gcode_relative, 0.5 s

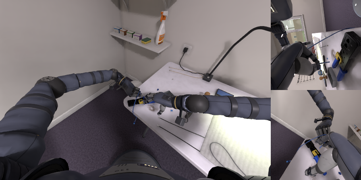R 388 -80 870, 9 30 -95, 57 77 30, 86, tips 15 -4 125, 21 96 127, 4 98 125, -13 99 122, -27 97 106. L 503 -14 837, 14 -83 -54, 97 23 -11, 0, tips 15 -41 124, 16 -53 125, 6 -45 64, -10 -43 56, -22 -42 51. Base. Head 2 50. Camera 128 3 1323, 65 3 -76, 4 -100 0

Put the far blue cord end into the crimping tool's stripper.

T1 G91 G1 X84.7 Y-14.1 Z-12.0 A-8.2 B4.0 C-17.3 S81.8
T1 M100 (thumb) 0.9 6.8 1.1
T1 M100 (index) 0.1 1.4 -0.3
T1 M100 (middle) 0.0 -2.1 -0.2
